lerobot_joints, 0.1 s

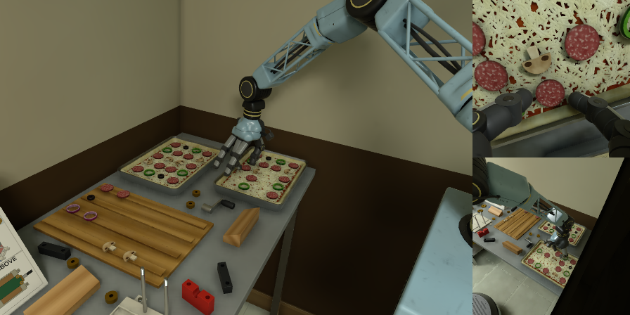R joints 40 63 23 77 -26 46 -88, 782 -346 927, 1 3 -100, 20 98 3, 43, tips 0 -35 176, 30 113 166, 0 31 178, -30 113 166. Torso joints 667. Camera 175 573 1515, 51 -72 -46, -79 -61 8
{"j1.pos": 39.5, "j2.pos": 63.1, "j3.pos": 22.7, "j4.pos": 76.6, "j5.pos": -26.3, "j6.pos": 45.5, "j7.pos": -88.1, "grip.pos": 28, "thumb_x.pos": 0.0, "thumb_y.pos": -34.8, "thumb_z.pos": 175.8, "index_x.pos": 30.3, "index_y.pos": 113.2, "index_z.pos": 165.8, "middle_x.pos": 0.0, "middle_y.pos": 31.1, "middle_z.pos": 178.1, "ring_x.pos": -30.3, "ring_y.pos": 113.2, "ring_z.pos": 165.8, "t1.pos": 667.0}

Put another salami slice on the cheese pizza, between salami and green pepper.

{"j1.pos": 39.6, "j2.pos": 62.5, "j3.pos": 22.8, "j4.pos": 76.9, "j5.pos": -26.2, "j6.pos": 45.9, "j7.pos": -88.2, "grip.pos": 29, "thumb_x.pos": 0.0, "thumb_y.pos": -34.9, "thumb_z.pos": 175.8, "index_x.pos": 30.3, "index_y.pos": 122.2, "index_z.pos": 158.8, "middle_x.pos": 0.0, "middle_y.pos": 32.9, "middle_z.pos": 178.0, "ring_x.pos": -30.3, "ring_y.pos": 122.2, "ring_z.pos": 158.8, "t1.pos": 667.1}
